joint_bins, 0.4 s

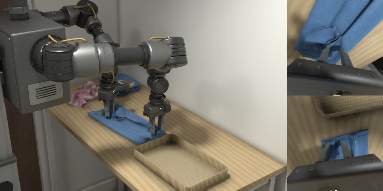R joints 89 15 -119 88 -61 1 -111, 522 -150 33, -3 -1 -100, -100 -8 3, 35. L joints 92 9 -123 106 -58 -7 125, 439 93 42, 0 0 -100, -87 -49 0, 35. Torso joints 793. Base. Camera -408 -1358 867, 53 74 -41, 81 -58 0

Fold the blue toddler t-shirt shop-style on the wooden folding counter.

128 119 126 102 119 159 113 80 134 130 127 121 130 138 95 45 128 128 128 128
